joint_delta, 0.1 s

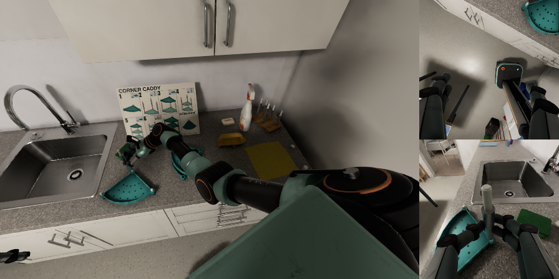R joints 41 -11 46 44 -65 15, 681 48 126, 29 76 -58, 93 -36 0, 9, tips 0 -14 145, 12 13 147, -12 12 146. L joints -15 129 129 -68 55 -53, 381 353 304, 0 0 -100, 0 -100 0, 126, tips 0 75 145, 12 -74 147, -12 -74 147. Torso joints 889. Base. Head -32 48. Camera 122 -39 739, 57 -36 -74, -53 -85 0

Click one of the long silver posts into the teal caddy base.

R502500490503506493491t500527485i500478489m500480490 L501497500498502500500 B500500500 E500500
